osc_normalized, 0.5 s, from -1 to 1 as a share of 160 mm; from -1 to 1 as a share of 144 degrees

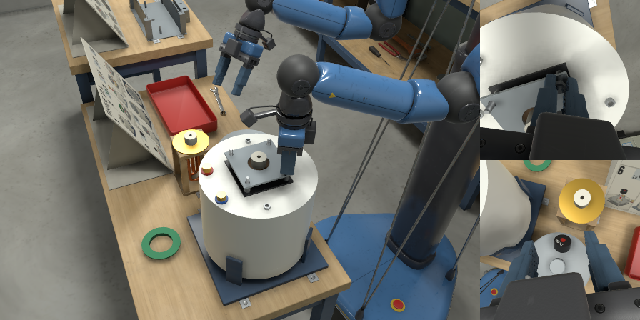R 464 -322 1013, 51 15 -85, 28 -96 0, 56. L 499 -11 1007, 0 0 -100, 63 78 0, 12. Base. Camera 955 526 1691, -38 -61 -69, -85 52 1

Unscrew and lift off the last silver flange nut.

[0.000, 0.000, 0.000, 0.000, 0.000, 0.000, -0.18, 0.001, 0.000, 0.004, 0.000, 0.000, -0.013, 0.43, 0.000, 0.000, 0.000]
